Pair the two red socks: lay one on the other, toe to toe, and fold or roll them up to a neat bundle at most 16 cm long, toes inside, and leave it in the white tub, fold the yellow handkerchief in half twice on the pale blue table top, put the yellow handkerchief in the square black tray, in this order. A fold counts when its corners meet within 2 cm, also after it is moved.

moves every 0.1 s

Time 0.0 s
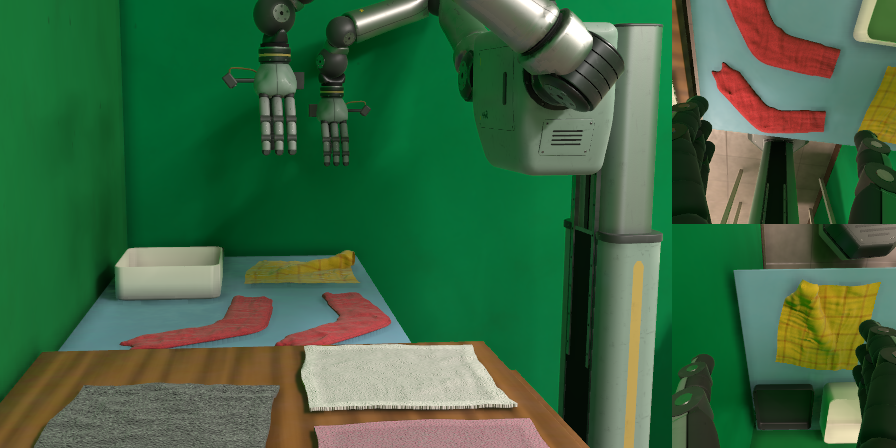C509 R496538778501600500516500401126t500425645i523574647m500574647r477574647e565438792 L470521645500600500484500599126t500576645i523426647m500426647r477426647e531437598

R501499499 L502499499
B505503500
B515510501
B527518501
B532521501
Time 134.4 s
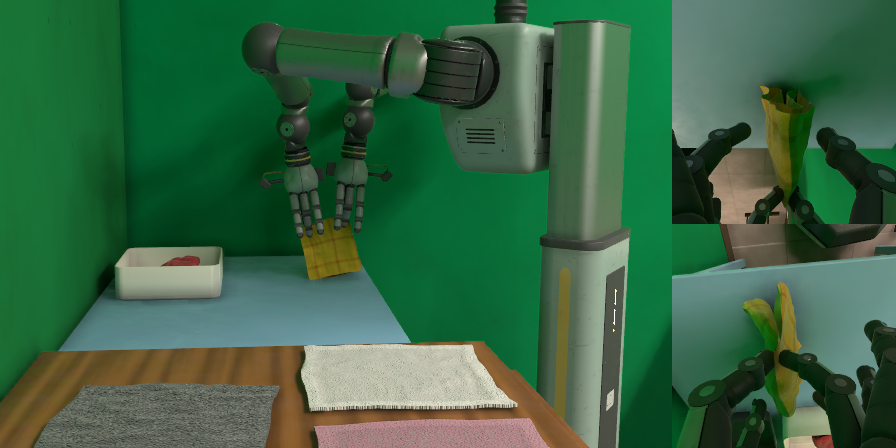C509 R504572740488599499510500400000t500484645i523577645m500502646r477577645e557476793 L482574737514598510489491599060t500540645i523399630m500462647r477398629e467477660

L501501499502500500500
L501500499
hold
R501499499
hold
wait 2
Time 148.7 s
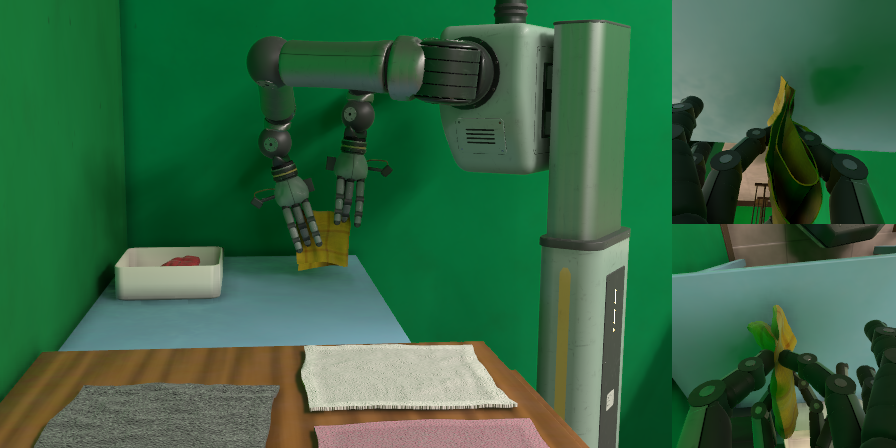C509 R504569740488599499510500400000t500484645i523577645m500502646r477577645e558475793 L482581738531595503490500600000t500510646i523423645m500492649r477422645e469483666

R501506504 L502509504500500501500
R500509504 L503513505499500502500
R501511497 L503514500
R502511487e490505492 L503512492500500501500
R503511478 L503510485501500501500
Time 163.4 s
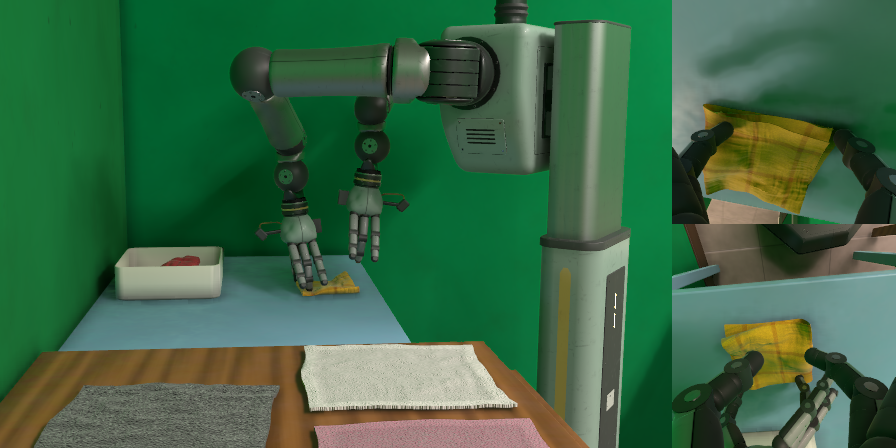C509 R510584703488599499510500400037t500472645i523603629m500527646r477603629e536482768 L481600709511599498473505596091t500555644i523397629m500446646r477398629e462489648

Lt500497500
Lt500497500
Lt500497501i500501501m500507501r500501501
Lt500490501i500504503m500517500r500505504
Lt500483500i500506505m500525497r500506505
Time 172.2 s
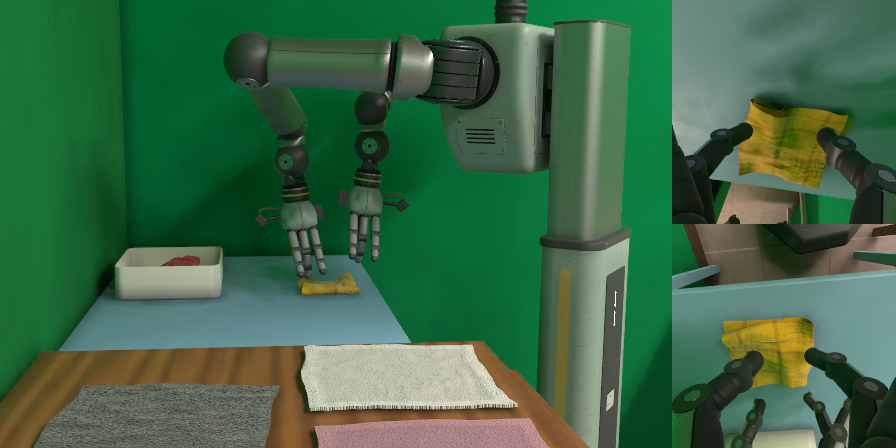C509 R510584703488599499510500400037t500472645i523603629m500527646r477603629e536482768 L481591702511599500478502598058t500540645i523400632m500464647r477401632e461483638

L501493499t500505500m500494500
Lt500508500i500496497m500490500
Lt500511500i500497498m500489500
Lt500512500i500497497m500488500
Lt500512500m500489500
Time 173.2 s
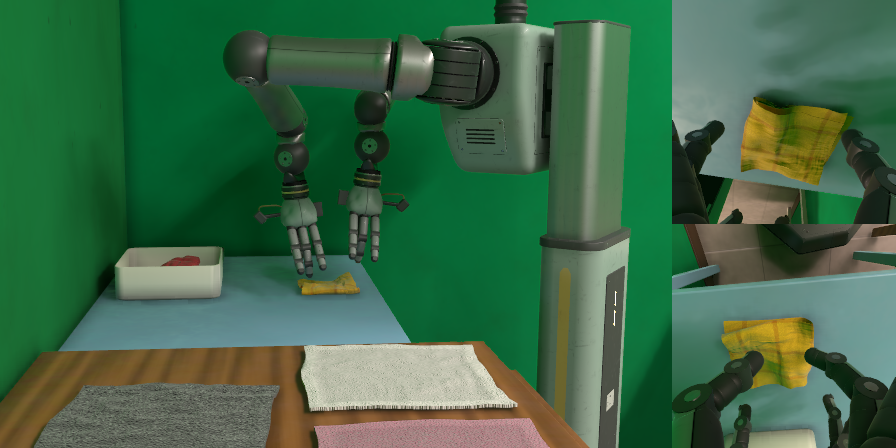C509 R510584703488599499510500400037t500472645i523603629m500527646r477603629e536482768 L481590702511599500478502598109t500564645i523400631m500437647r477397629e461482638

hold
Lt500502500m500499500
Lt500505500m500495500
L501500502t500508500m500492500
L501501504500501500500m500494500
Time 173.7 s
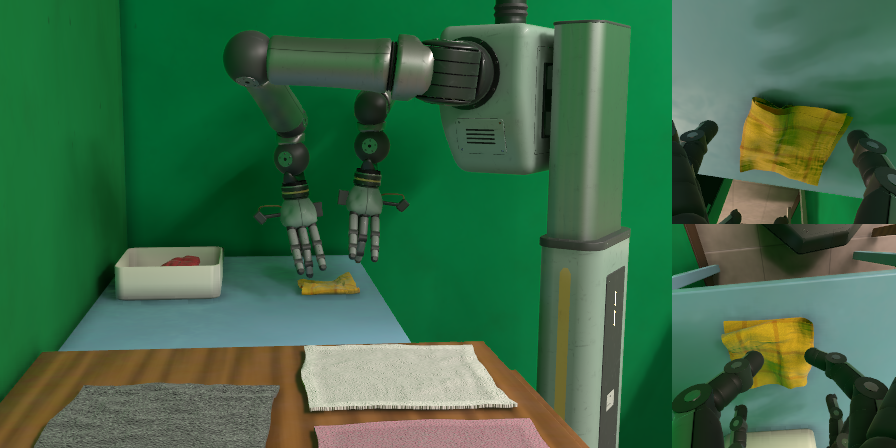C509 R510584703488599499510500400037t500472645i523603629m500527646r477603629e536482768 L481590702511599500478502598122t500570645i523400631m500430647r477397629e461482638

L501502505500502500500
L501502504500502500500
L501502504500502501500
L501502505
L501502505500502500500
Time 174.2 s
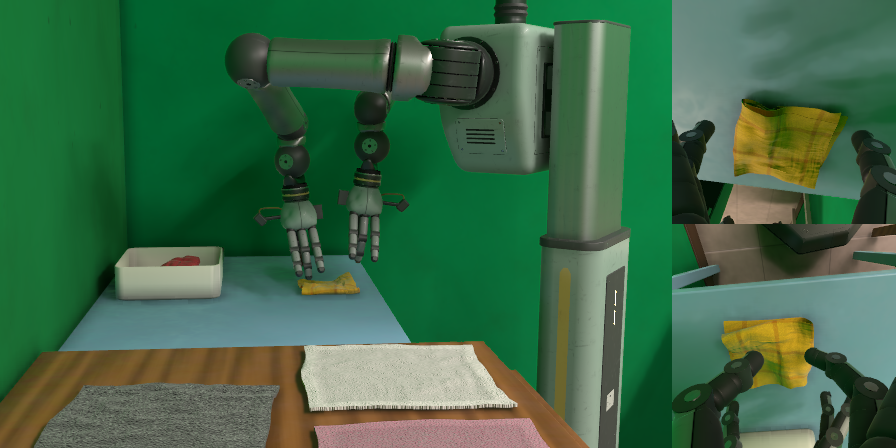C509 R510584703488599499510500400037t500472645i523603629m500527646r477603629e536482768 L481592705510599499482502598126t500573645i523400631m500429647r477397629e461483641

L501502505
L501502504501501500500
L501503504501501500500
L501505503500501500500
L501507502
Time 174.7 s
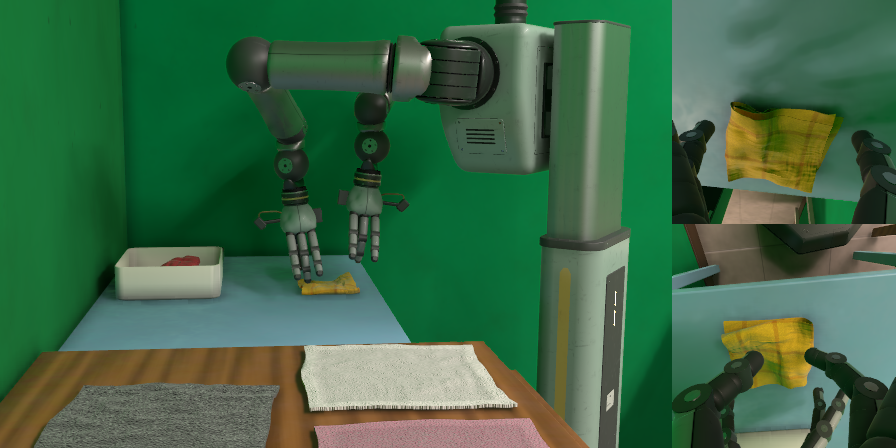C509 R510584703488599499510500400037t500472645i523603629m500527646r477603629e536482768 L481594707511599500484502599126t500573645i523400631m500429647r477397629e462485643

L501508501
L501509500
L501509500
L501509500499501500500
L501507500
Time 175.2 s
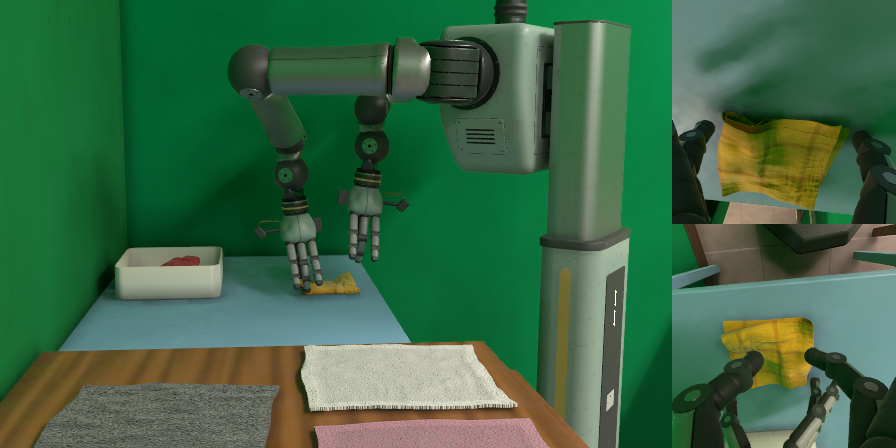C509 R510584703488599499510500400037t500472645i523603629m500527646r477603629e536482768 L481599707511599499485503599126t500573645i523400631m500429647r477397629e462488645

L501505500
hold
hold
hold
L501500500
L501501500
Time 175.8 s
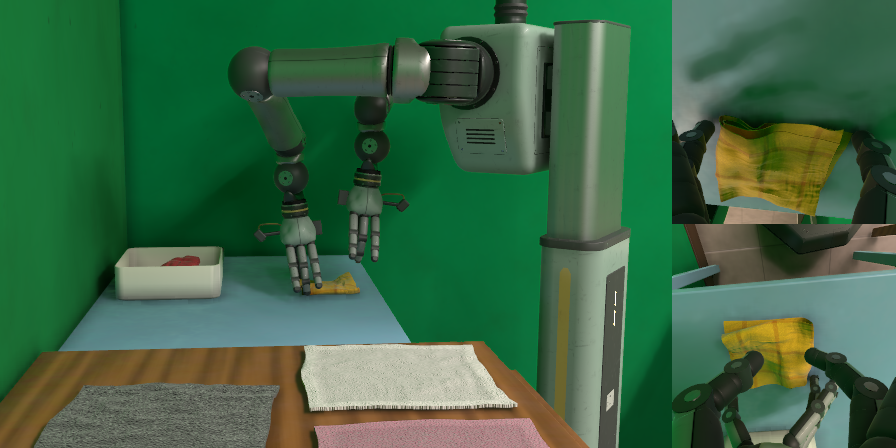C509 R510584703488599499510500400037t500472645i523603629m500527646r477603629e536482768 L481601707511599499485503599126t500573645i523400631m500429647r477397629e462489646

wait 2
Lt500502498m500501499
Lt500503498
Lt500503498m500501500
Lm500503500
Lt500502499m500504501
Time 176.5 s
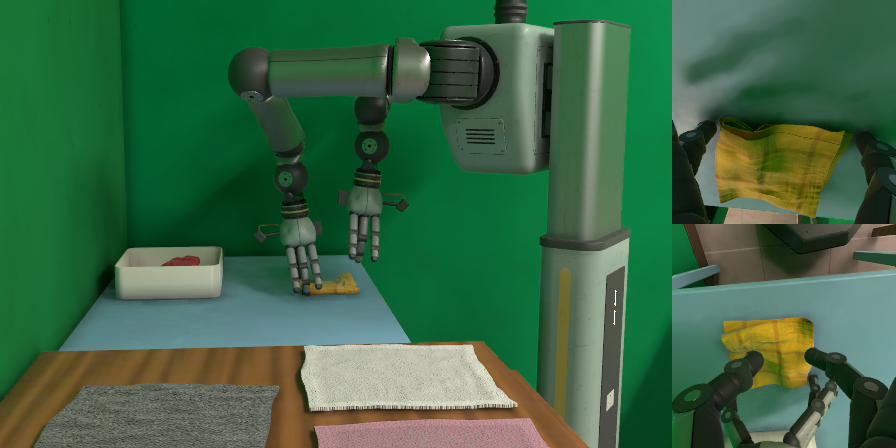C509 R510584703488599499510500400037t500472645i523603629m500527646r477603629e536482768 L481601707511599499485503599126t500576643i523400631m500432646r477397629e462489646

hold
Lm500502500
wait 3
L502499498
L502500495
hold
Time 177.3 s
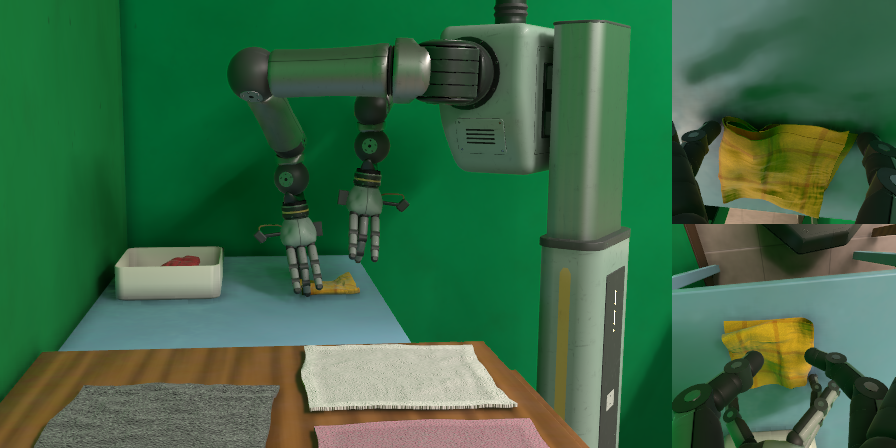C509 R510584703488599499510500400037t500472645i523603629m500527646r477603629e536482768 L481601706511599499485503599125t500577642i523400631m500434647r477397629e462489645

hold
L501499500t500500499
Lt500501499
Lt500493503m500505501
Lm500508501
Lt500494503
Lt500492504m500506501
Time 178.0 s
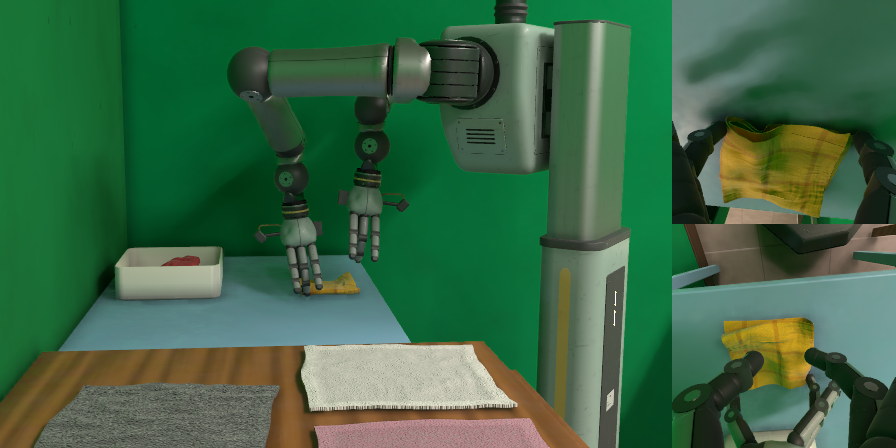C509 R510584703488599499510500400037t500472645i523603629m500527646r477603629e536482768 L481601706511599499485503599115t500573644i523400631m500441647r477397629e462489645

Lt500491504m500506500
Lt500490505m500507501
Lt500490504m500507500
Lm500504500
L502502498498500500500t500496501m500502499
Lt500501499m500502499
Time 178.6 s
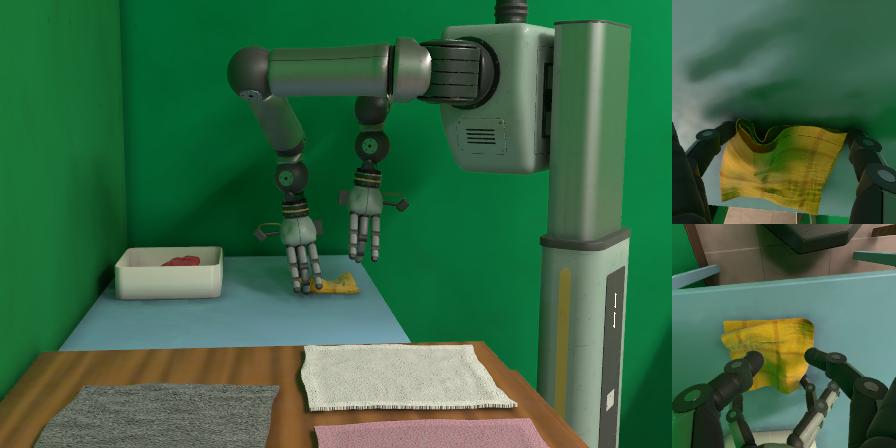C509 R510584703488599499510500400037t500472645i523603629m500527646r477603629e536482768 L481600706511599500485501599101t500569647i523399631m500449648r477397629e462489644

Lt500507496
Lt500512494
Lt500513494
Lt500508497
Lt500499501
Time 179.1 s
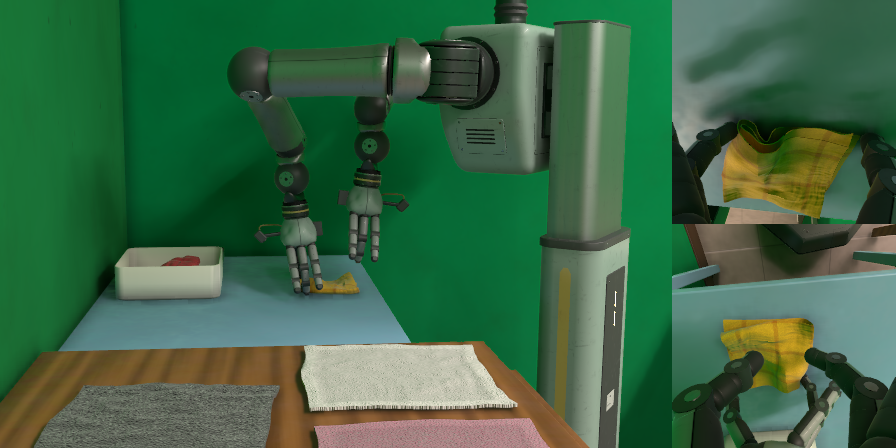C509 R510584703488599499510500400037t500472645i523603629m500527646r477603629e536482768 L481601706511599498485503599112t500581641i523399631m500451647r477397629e462489645

Lt500493503m500499500
L501499500t500487504i500498498m500501500
R503499502500499500500 L501496499t500485503m500505500
R506498505 L501491499t500485502m500508500
R511496510501497499500 L502486499t500486501m500511500
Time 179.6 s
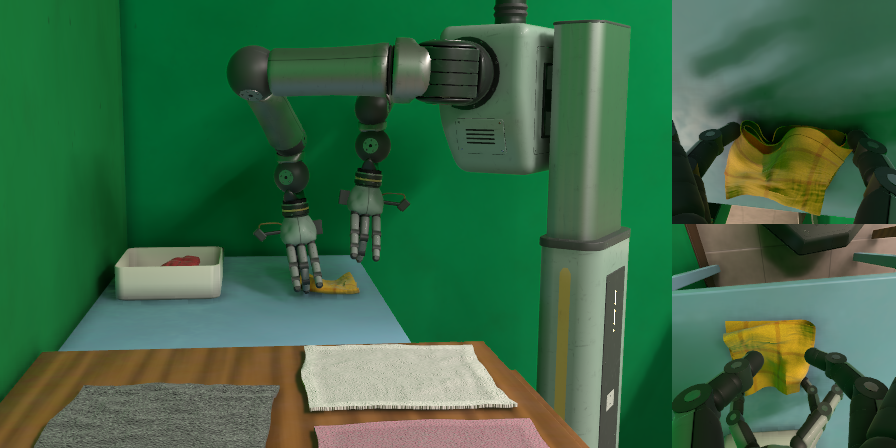C509 R511584704488599499511500401037t500472645i523603629m500527646r477603629e537482769 L481599705511599498485503599093t500566645i523400631m500455647r477397629e462488644

R515495515501496498500 L502482498t500487500m500512500
R519494519501495497500 L502485498t500489500m500512500
R523494522501493497500 L502490499t500489500m500511500
R524493525501493497500 L503490498t500489500m500505500
R524493525501493497500 L505488496500500501500t500489500m500504500
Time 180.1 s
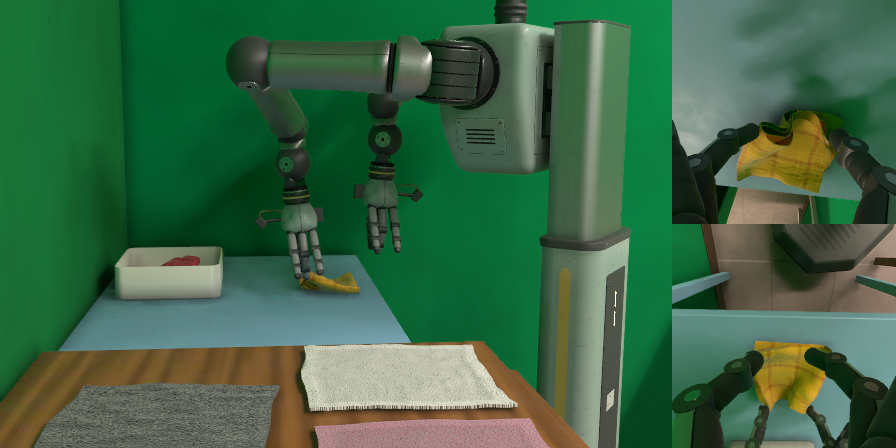C509 R521581715493600500522501402037t500472645i523603629m500527646r477603629e544479779 L482592704511599498485503599062t500550645i523400632m500470647r477397629e461484642

R525493524501493497500e520490523 L508489493501499503500t500489500
R524493523501493497500e520490520 L509493492502499504500t500490500
R521493520501494497500e519493519 L507496494501500503500t500490500
R518494518500495497500e518495516 L505498496500500502500t500489500m500501500
R512496513500497498500 Lt500498499m500504499
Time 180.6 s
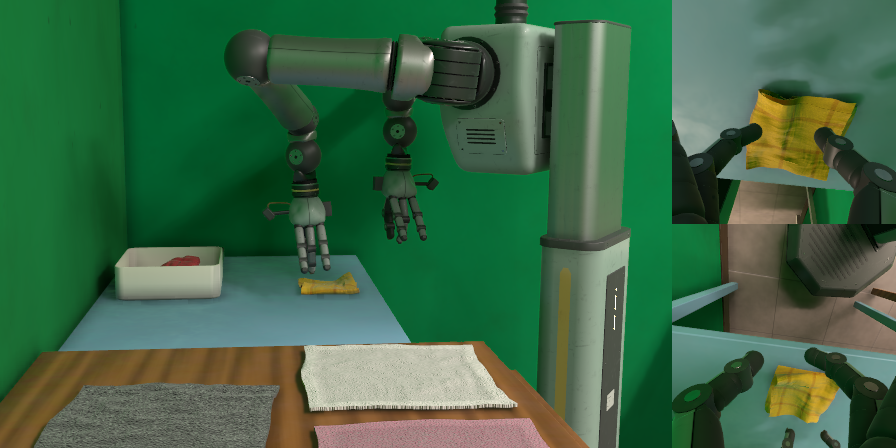C509 R533577727498600500533500406037t500472645i523603629m500527646r477603629e555474790 L485589701506600500484501599046t500536645i523400632m500472647r477397629e461482639

R508498508501498498500 Lt500493498i500500499m500513496r500504503
R504499503 Lt500497500i500497498m500499500r500501500
Lt500495500m500496501r500499499
hold
hold
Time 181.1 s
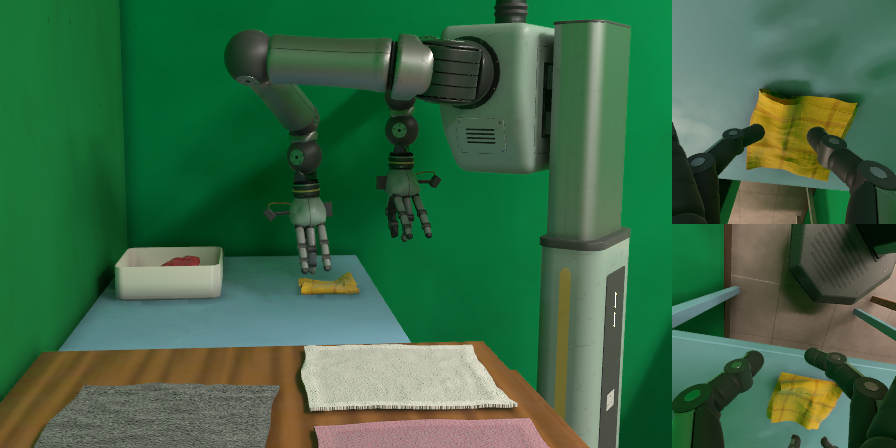C509 R535577729500600501535500406037t500472645i523603629m500527646r477603629e556474791 L485589701506600500484501599038t500530645i523400631m500474646r477397629e461482639

L502502500501500501500
L502507500502500502500i500498498
L503512499503500503500
L503514499504500504500
L502514499504500504500i500497497
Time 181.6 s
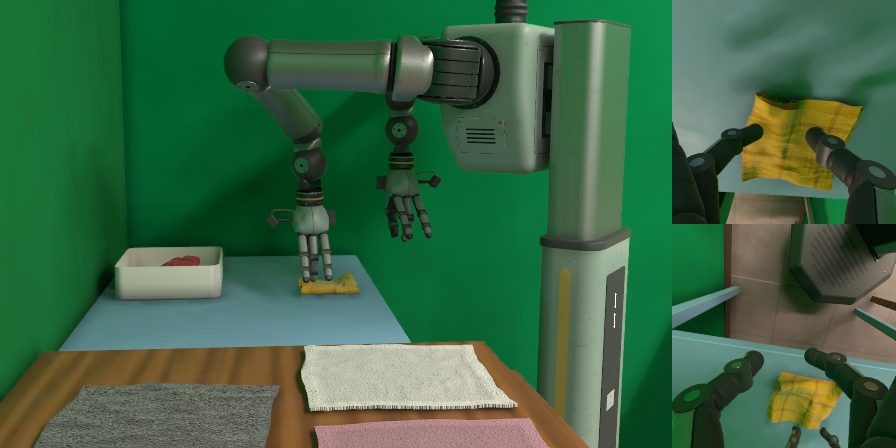C509 R535577729500600501535500406037t500472645i523603629m500527646r477603629e556474791 L486594701501600504484496599038t500529645i523400631m500473646r477397629e461485638

L502513499i500497497
L502510499
L501508500
L501505500498499500500e501501511
L501503500495499500500
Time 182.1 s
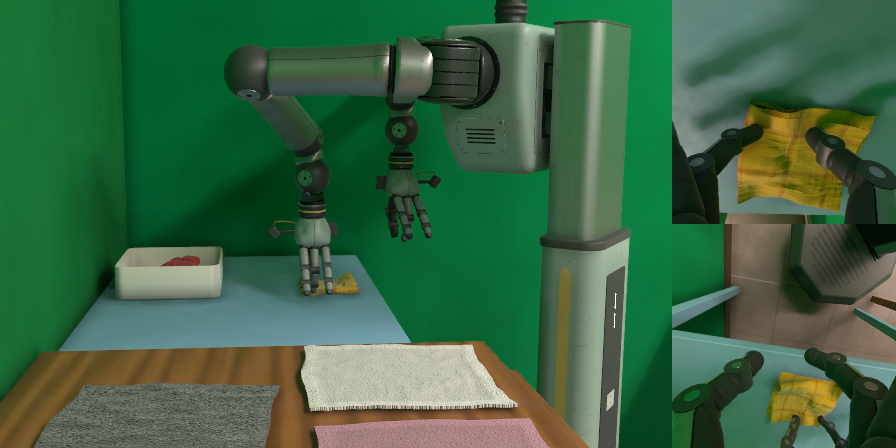C509 R535577729500600501535501406037t500472645i523603629m500527646r477603629e556474791 L486600701500600505484495599038t500529645i523400631m500473646r477397629e461488640

L500502501496500500500
L501502501497500500500
L501501499498500500500
L501501499
Lm500499501
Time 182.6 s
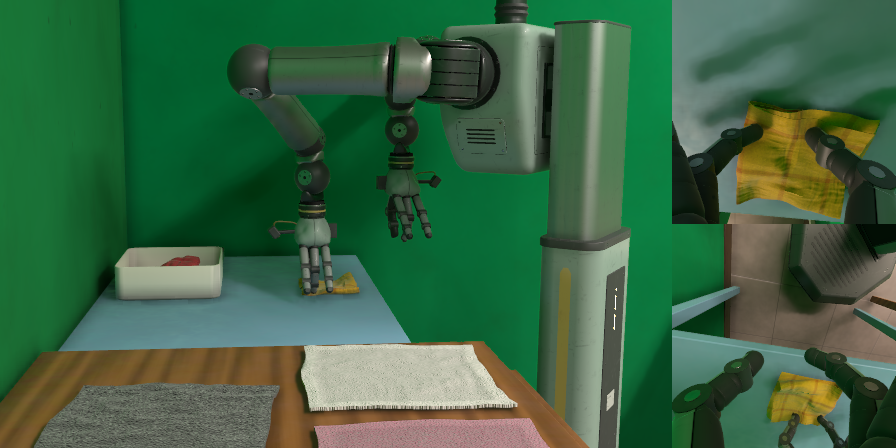C509 R535577729500600501535500406037t500472645i523603629m500527646r477603629e556474791 L486600701500600500484500599037t500529645i523400631m500473646r477397629e462488644

hold
Lt500499501i500498498m500501501
L501502499t500496500m500504500
Lm500505500
L501503499t500495500m500505500
Lt500495500m500505500
Lm500505500
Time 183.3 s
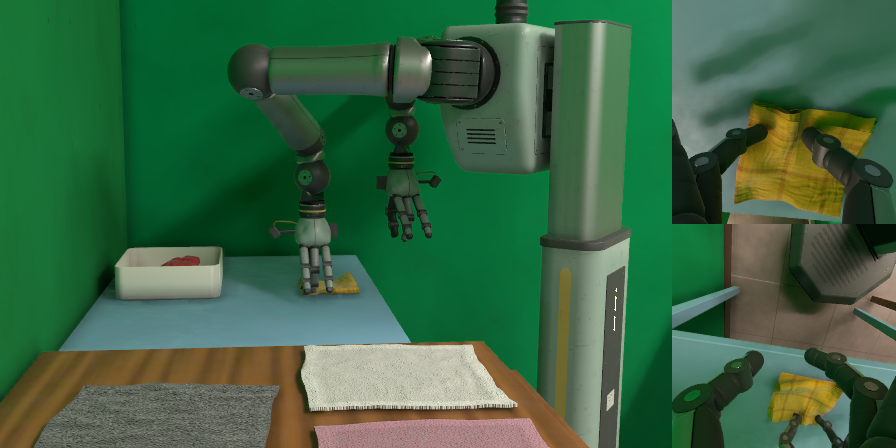C509 R535577729500600501535501406037t500472645i523603629m500527646r477603629e556474791 L486600702500600500484500599029t500525645i523400632m500478647r477397629e462488644

Lt500495500m500505500
Lt500495500m500505500
Lm500504500
Lt500495500m500504500
Lm500504500
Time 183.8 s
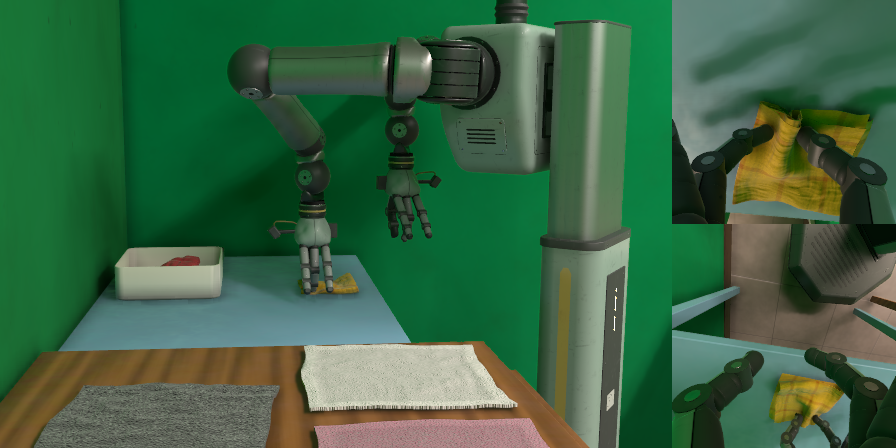C509 R535577729500600501535500406037t500472645i523603629m500527646r477603629e556474791 L486600702500600500484500599019t500520645i523400632m500483646r477397629e462488644

Lt500495500m500504500
Lm500504500
Lt500495500m500504500
Lm500504500
Lt500496500m500504500
Lt500501500m500504500
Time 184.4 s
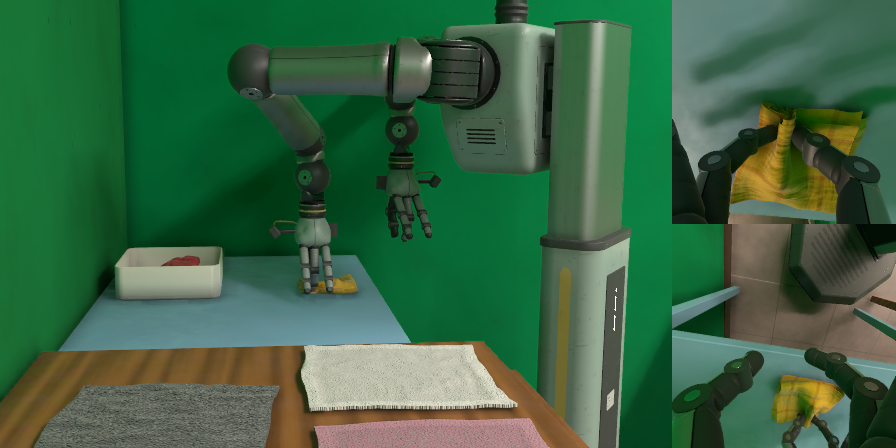C509 R535577729500600501535500406037t500472645i523603629m500527646r477603629e556474791 L486600702500600500484500599010t500516645i523400632m500488647r477397629e462488644

Lt500501500m500505500
hold
Lm500501500
Lt500493498i500498498m500509496r500503502
Lt500487495i500501501m500518491r500505505
L500502498t500483493i500505504m500523488r500506505
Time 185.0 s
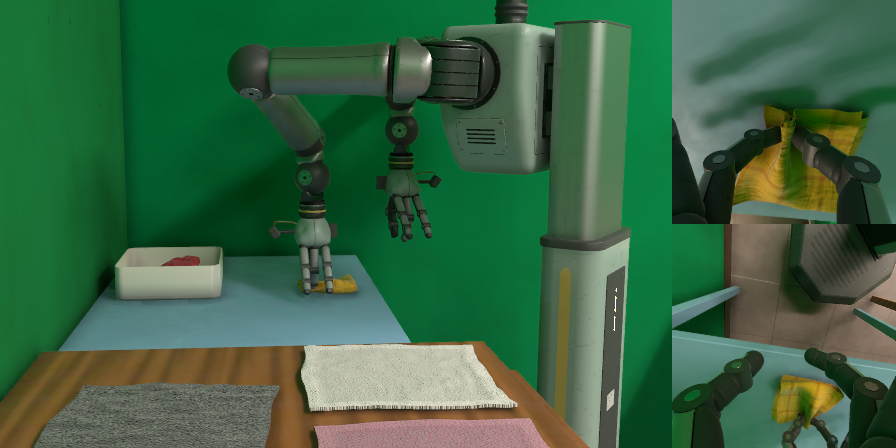C509 R535577729500600501535500406037t500472645i523603629m500527646r477603629e556474791 L486600702500600500484500599003t500515644i523402633m500494644r477400631e462488644

L501500498t500485494i500507505m500519490r500506505
L501499498i500507505r500506505
L501498499i500507505r500507505
L501495500i500507504r500507505
L501492500i500506504r500507504
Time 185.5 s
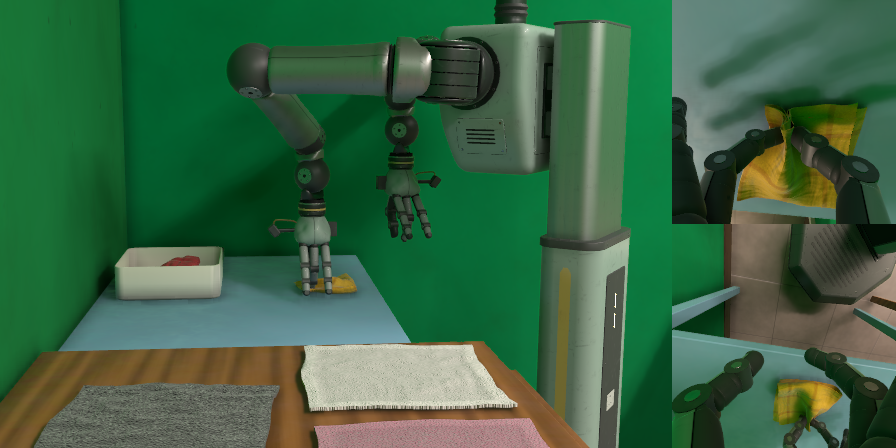C509 R535577729500600501535500406037t500472645i523603629m500527646r477603629e556474791 L486599701500600499484501599001t500514644i523413641m500495644r477410639e462487644

L501489500r500507504
L501487500i500504502r500506504
L501485500i500502501r500506503
L501483500
L501484499i500502501r500502501
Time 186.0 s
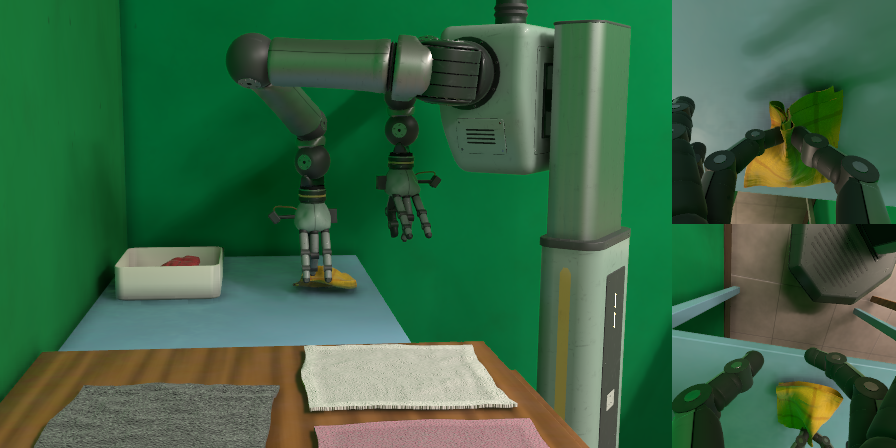C509 R535577729500600501535500406037t500472645i523603629m500527646r477603629e556474791 L486591701500600499484501599001t500514644i523416643m500495644r477419644e462483642

L501486500r500503501
L501491500
hold
Li500501500r500501501
hold
Li500502500r500501500
L501496500i500503501
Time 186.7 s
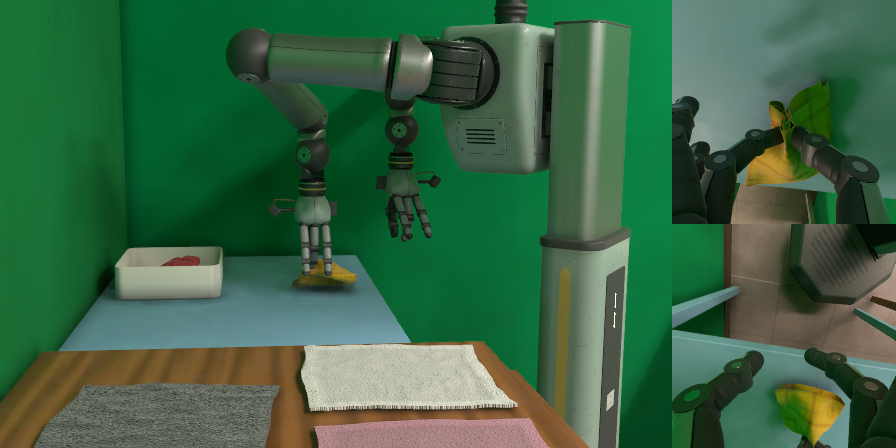C509 R535577729500600501535500406037t500472645i523603629m500527646r477603629e556474791 L486588701500600499484501599001t500514644i523420644m500495644r477422645e462481641

L501492500
L501485500
L500479500
L500476500500499500500
L500474502500498500500
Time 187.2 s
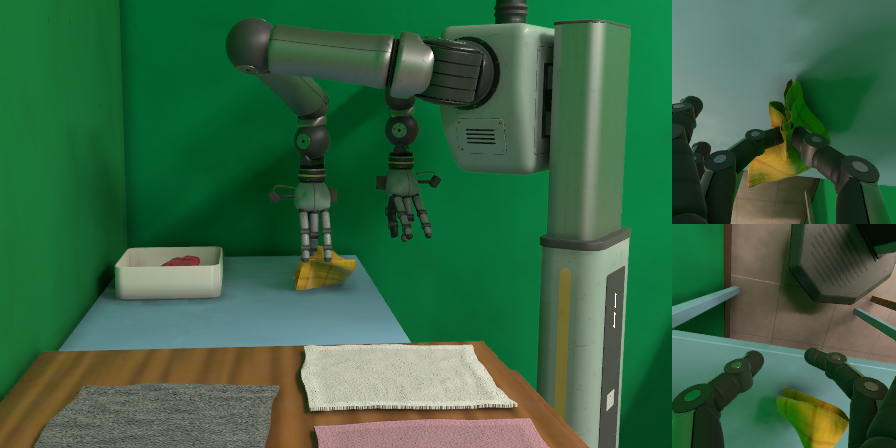C509 R535577729500600501535500406037t500472645i523603629m500527646r477603629e556474791 L486580701500600500483500599001t500514644i523422645m500495644r477423645e462476640

L499473505500494500500e503483500
L498472509500490500500e504481503
L498473510500488500500e506476505
L497475510500488500500e507477507
L498481508500490500500e505485505
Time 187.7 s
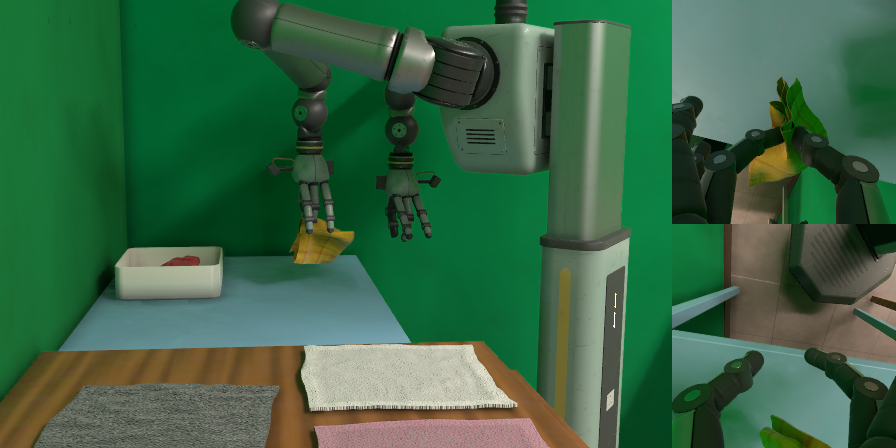C509 R535577729500600501535500406037t500472645i523603629m500527646r477603629e556474791 L484565706500600500466500594001t500514644i523422645m500495644r477423645e465464641

L499488505500494500500
L500494502
hold
L501499500
hold
hold
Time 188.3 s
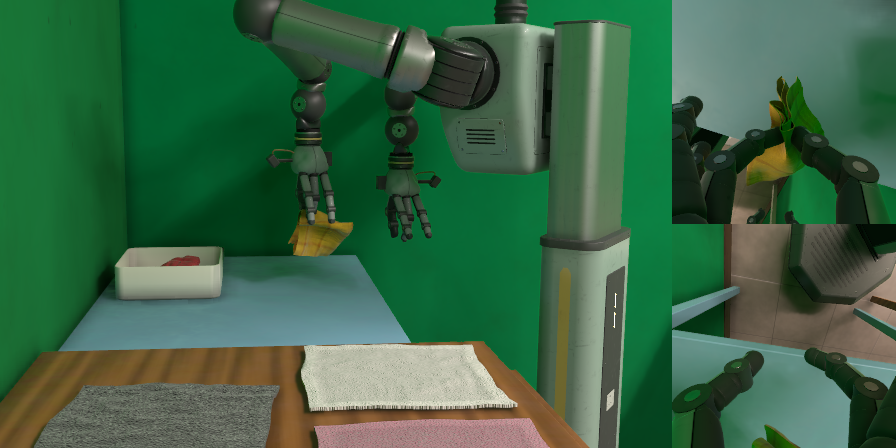C509 R535577729500600501535500406037t500472645i523603629m500527646r477603629e556474791 L484562707500600500461500592001t500514644i523422645m500495644r477423645e465462641

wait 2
B500500498
B502501490
B505502477
B508503464
B511504452
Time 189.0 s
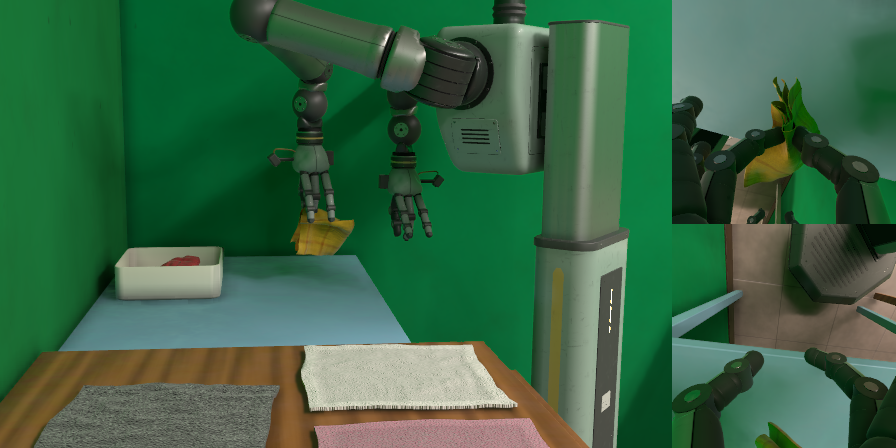C509 R537577733500600501529501404037t500472645i523603629m500527646r477603629e562474794 L484562715500600500467500594001t500514644i523422645m500495644r477423645e462462650

B513504443
B514504435
B515505429
B515505427
L501499499 B515505427
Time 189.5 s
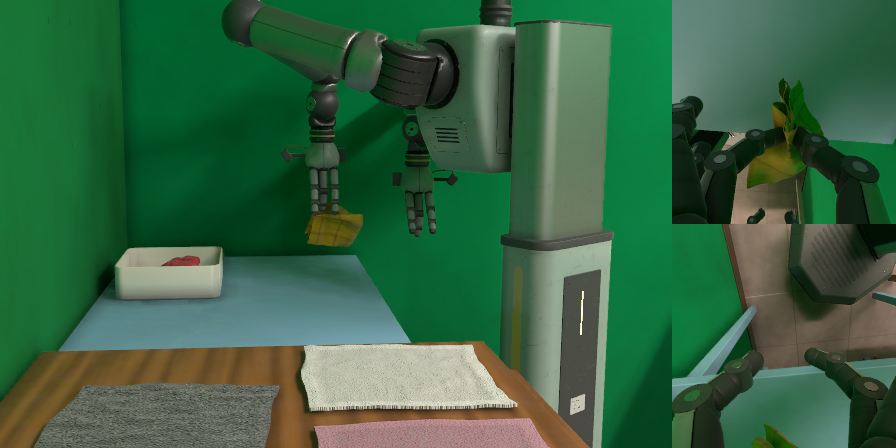C509 R547577748500600500504500400037t500472645i523603629m500527646r477603629e587474801 L492562744500600500492500600001t500514644i523422645m500495644r477423645e454462687

B515505429
B515505433
B513504440
B510504451
B508503462
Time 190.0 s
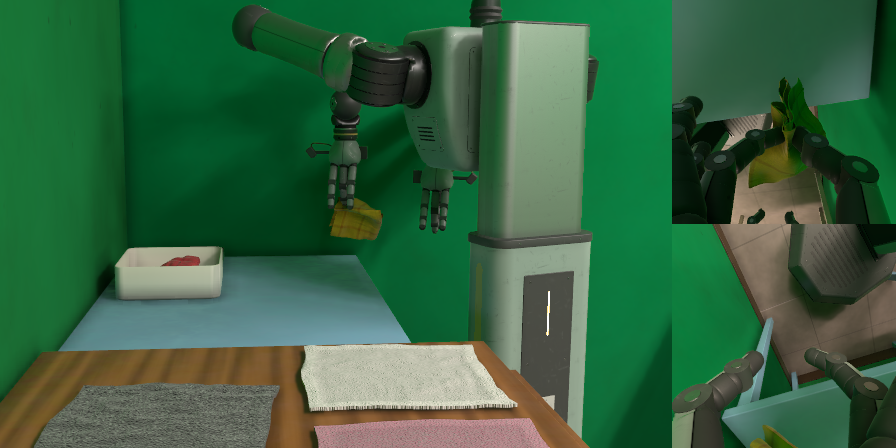C509 R561577760500600500480500402037t500472645i523603629m500527646r477603629e611474801 L505562769500600499516501599001t500514644i523422645m500495644r477423645e455462722

B506502474
B502501488
hold
hold
hold
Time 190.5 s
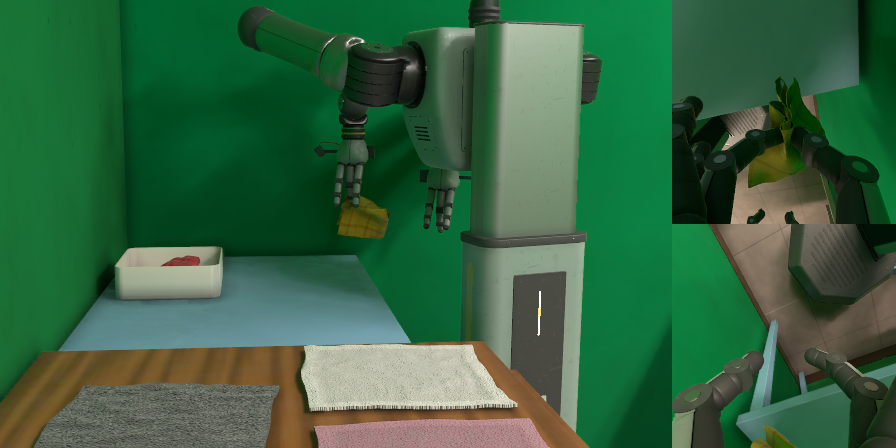C509 R564577762500600500475501403037t500472645i523603629m500527646r477603629e616474801 L509562773500600500521500598001t500514644i523422645m500495644r477423645e456462730

hold
hold
L496499499500498500500
L490499497500494500500
L480499495500490500500
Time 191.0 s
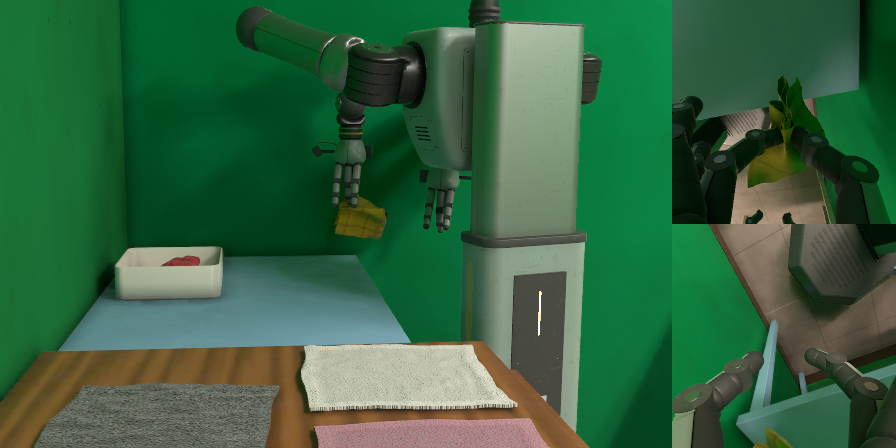C509 R564577762500600500475500403037t500472645i523603629m500527646r477603629e616474801 L507562773500600500516500599001t500514644i523422645m500495644r477423645e455463728

L470499494500485500500
L462499493500481500500
L458499493500479500500
L456498493500478500500
L457498492500478501500e483503473
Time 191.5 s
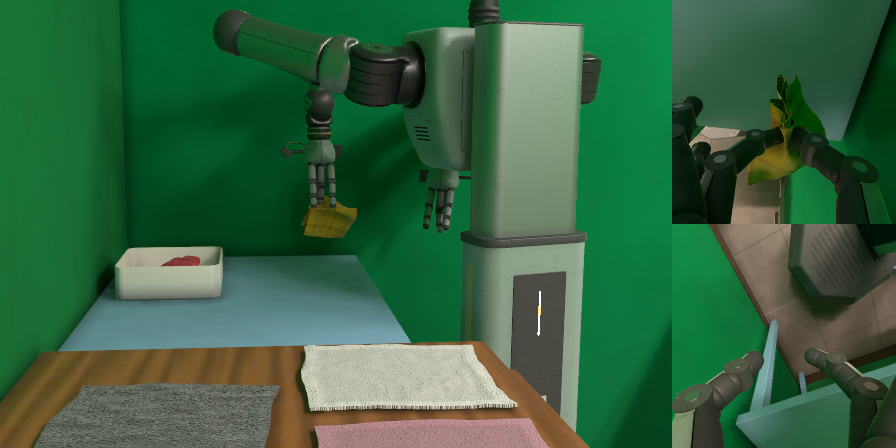C509 R563577762500600500475500403037t500472645i523603629m500527646r477603629e616474801 L486562770500600499481501598001t500514644i523422645m500495644r477423645e444466714

L457499492500478501500e485503474
L457499493500477501500e486505475
L458499493500478500500e489506478
L456499493500478500500e490505478
L456499493500478501500
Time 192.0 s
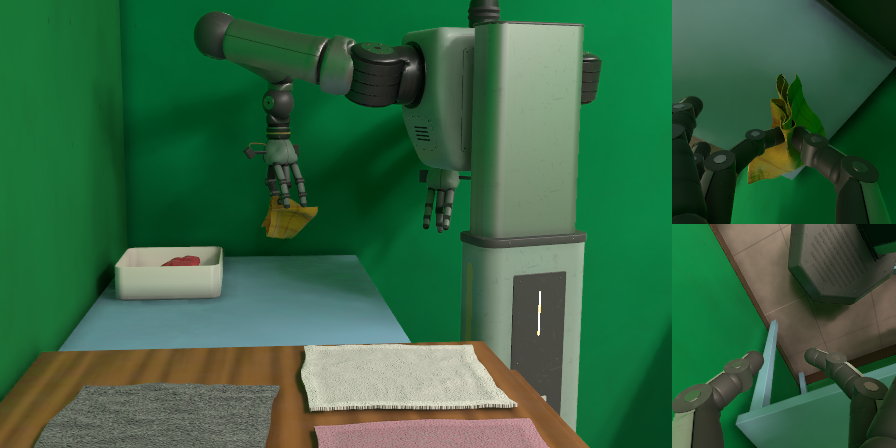C509 R563577762500600500475500403037t500472645i523603629m500527646r477603629e616474801 L461562766501600500442501582001t500514644i523422645m500495644r477423645e436468700

L458498493500478501500
L462498493500480501500
L469499494500483501500
L478499496500488500500
L487499497500493500500
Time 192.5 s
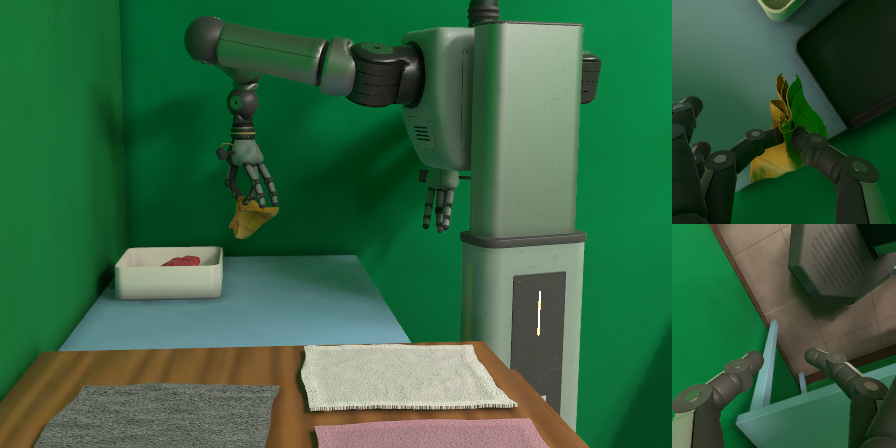C509 R563577762500600500475501403037t500472645i523603629m500527646r477603629e616474801 L442562763501600500418501557001t500514644i523422645m500495644r477423645e434471692

L495499498
L500499499500499501500
hold
hold
hold
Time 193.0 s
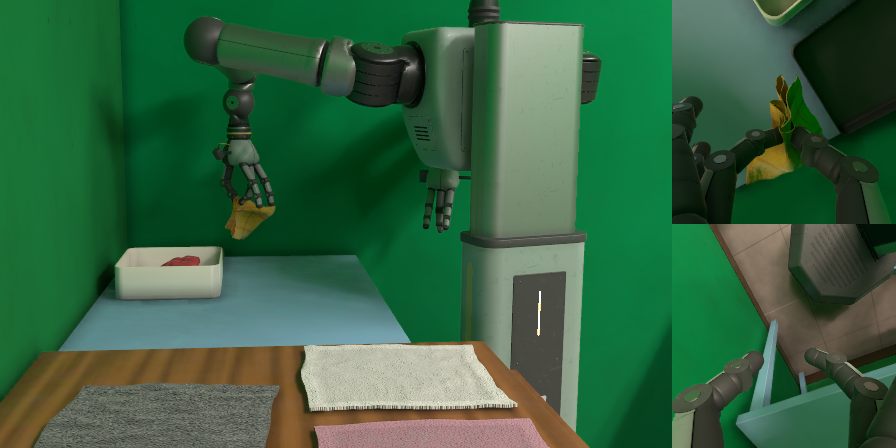C509 R563577762500600500475501403037t500472645i523603629m500527646r477603629e616474801 L440562763500600500416500555001t500514644i523422645m500495644r477423645e433471692

hold
L502498500
hold
hold
hold
L497499500501499500500
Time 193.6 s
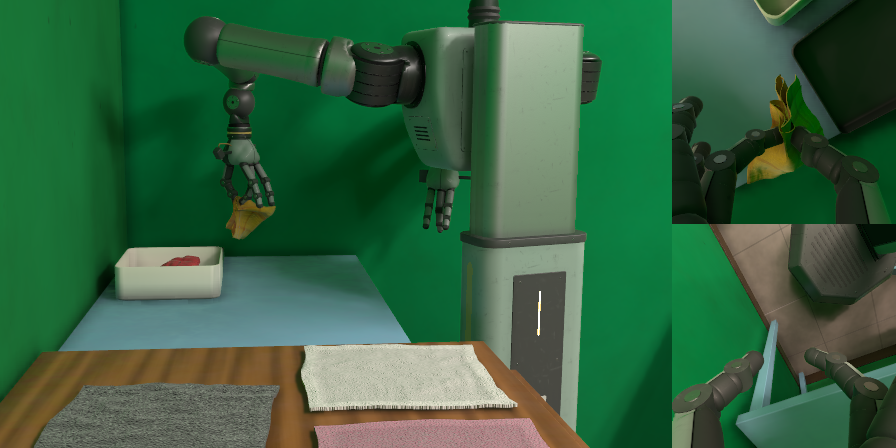C509 R563577762500600500475501403037t500472645i523603629m500527646r477603629e616474801 L440562763500600500416500555001t500514644i523422645m500495644r477423645e433471692

L491500500501499501500
L481500499501498502500
L473501499501497502500
L466502499501496503500e500500500
L461502500501495504500e501498502
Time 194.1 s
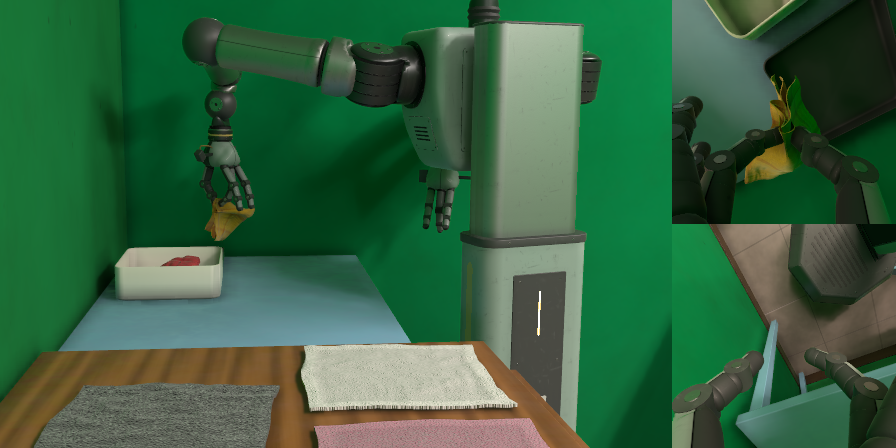C509 R563577762501600500475501403037t500472645i523603629m500527646r477603629e616474801 L425563763496600501413496550001t500514644i523422645m500495644r477423645e433472690

L459501500502495504500
L459501500502495504500
L459502499502495504500
L461502500502496503500
L464502500502496503500
